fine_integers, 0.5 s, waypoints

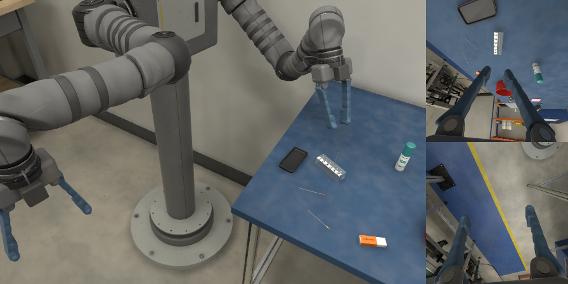R 441 -615 223, 0 0 -100, 0 100 0, 124. L 617 101 170, 46 -14 -88, 29 96 0, 30. Camera 919 -661 784, -53 51 -68, 70 72 0
44145,-61481,22307,-13,31410,-5,12400,61682,10090,16985,3941,26168,-981,3000

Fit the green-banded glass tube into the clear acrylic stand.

44153,-61479,22307,-13,31410,-17,12400,61459,10176,17716,3959,26227,-1047,3000
